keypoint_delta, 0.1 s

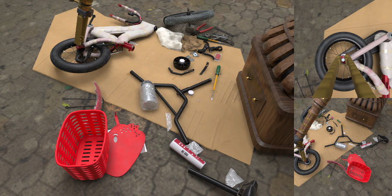R -387 849 1234, -31 95 1, 33 10 94, 14. Camera 1033, 1 74 67, 100 -1 0

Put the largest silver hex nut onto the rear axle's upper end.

R500500500497500491503501508
